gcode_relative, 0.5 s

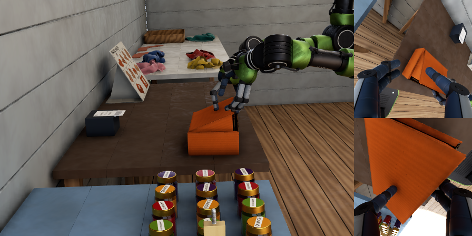R 530 -28 899, 13 31 -94, -89 -38 -25, 63, tips 0 -42 145, 12 43 147, -12 34 146. L 538 208 988, 48 -27 -84, 37 -80 47, 52, tips 0 35 145, 12 -34 147, -12 -34 147. Base. Camera 578 1594 1326, 8 -96 -27, -100 -7 -5

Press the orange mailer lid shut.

T1 G91 G1 X-5.7 Y-7.3 Z-12.0 A-5.9 B11.1 C8.6 S78.8
T1 M100 (thumb) 0.0 -6.9 -0.2
T1 M100 (index) 0.0 6.8 -0.9
T1 M100 (middle) 0.0 9.2 0.0
T2 G91 G1 X0.4 Y0.1 Z0.2 A0.0 B0.0 C0.0 S51.4
